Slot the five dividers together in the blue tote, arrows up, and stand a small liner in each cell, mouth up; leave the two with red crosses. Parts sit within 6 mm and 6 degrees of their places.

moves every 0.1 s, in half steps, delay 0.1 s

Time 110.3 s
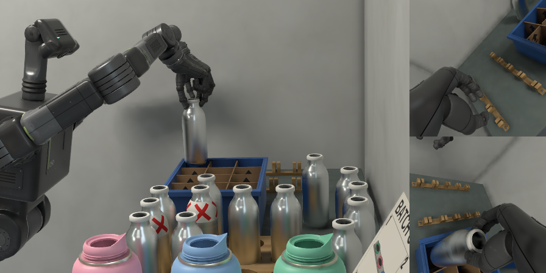C512 R489577732504600499579497561030t517522624i524567625m506567625r490543556l478541551e446544642 L491580803500600500407500538026t515473624i521432626m504433625r491467567l480467562e410574840

R496582498
R497592497t500515496
R497588497
R498572499
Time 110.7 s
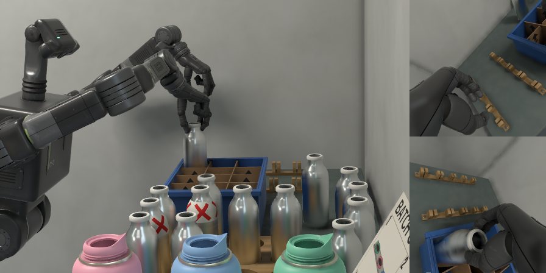C512 R489596732504600499579497561030t516522624i524567625m506567625r490543556l478541551e449552640 L491580803500600499407500538026t515473624i521432626m504433625r491467567l480467562e410574840

R498552499
R496534498
R496512498
hold
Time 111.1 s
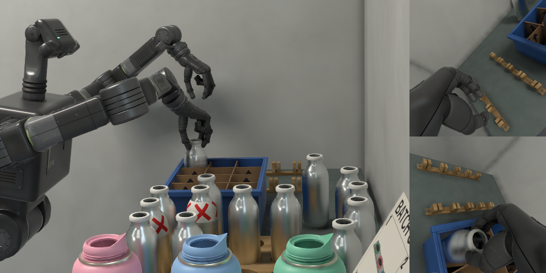C512 R489606732504600499579497561030t516522624i524567625m506567625r490543556l478541551e451557639 L491580803500600499407500538026t515473624i521432626m504433625r491467567l480467562e410574840

hold
Rt498493500i500504500m500504500
Rt497488500i500505500m501503499
Ri499505500
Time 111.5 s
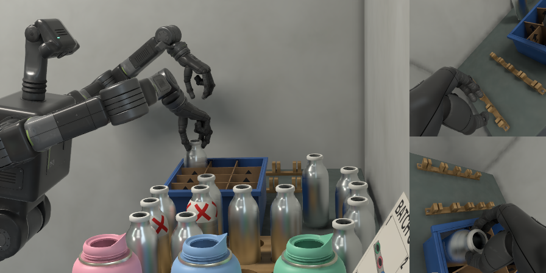C512 R489606732504600499579497561033t515520624i524568625m506568625r490543556l478541551e451557639 L491580803500600499407500538026t515473624i521432626m504433625r491467567l480467562e410574840

R499498497t498488499i500506500m501503499
Rt500496500i500506501m500505501
Rt500499500i501506500m500505501
Rt500502500i501505500m499506501
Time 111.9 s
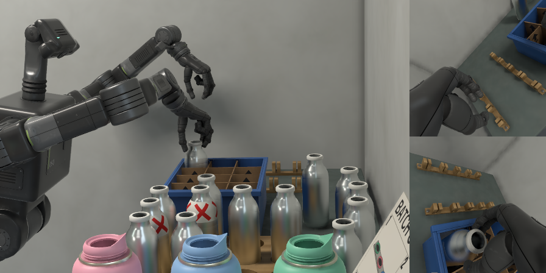C512 R489606732504600499579497561052t513508624i524576626m507574625r490543556l478541551e451557639 L491580803500600500407500538026t515473624i521432626m504433625r491467567l480467562e410574840

Rt500502500i499504499m498505500
Ri498505500m498505500
Ri498505500m498505500
Ri498503500m499505500
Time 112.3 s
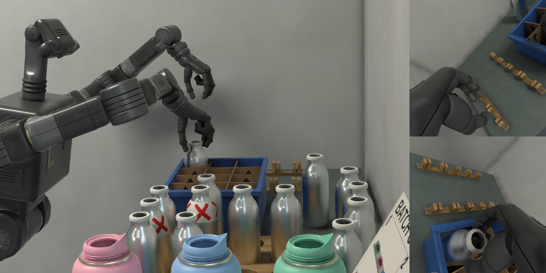C512 R489606732504600499579497561055t513510624i523581625m505579625r490543556l478541551e451558639 L491580803500600500407500538026t515473624i521432626m504433625r491467567l480467562e410574840

hold
R496492498t502498501i502502500m502503500r500498507l501498506
R496464498t502497501m502503500
R499436493i502502500
